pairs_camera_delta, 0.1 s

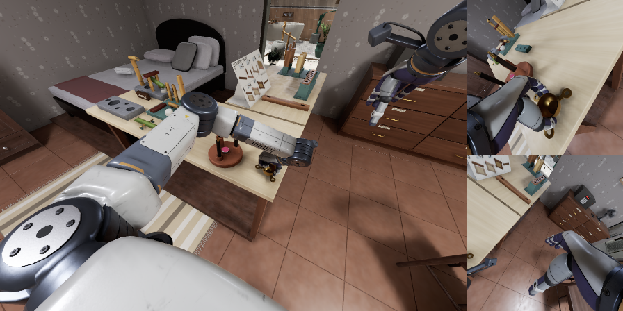R 375 -121 420, 0 70 72, 50 -62 60, 96, tips 15 -12 123, 21 106 124, 4 106 125, -13 107 122, -28 104 102. L 156 56 682, -1 69 73, 54 62 -57, 52, tips 15 -12 125, 24 -80 125, 7 -79 126, -10 -40 66, -21 -39 59. Camera 560, 0 -69 -72

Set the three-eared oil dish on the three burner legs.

R: position x=+0 y=+0 z=+0 | L: position x=+0 y=+0 z=+0 grip=-15 thumb thumb_x=+1 thumb_y=-8 thumb_z=-1 index index_x=-1 index_y=+5 index_z=+0 middle middle_x=+0 middle_y=+4 middle_z=-1 ring ring_x=+0 ring_y=+0 ring_z=-1 little little_x=+0 little_y=+0 little_z=+0
